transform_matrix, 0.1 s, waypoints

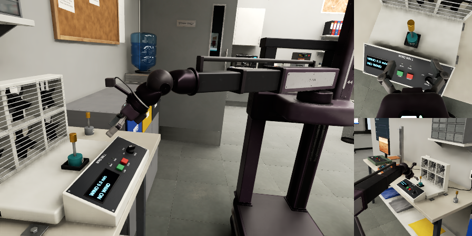R 559 -790 144, 22 -69 -69, -95 -30 0, 70. Camera 1103 -557 367, -95 -8 -30, -10 99 5
matrix: 0.211 -0.953 0.219 0.559 -0.662 -0.304 -0.685 -0.790 0.719 0.000 -0.695 0.144; gripper: 0.070

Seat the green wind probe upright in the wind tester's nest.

done
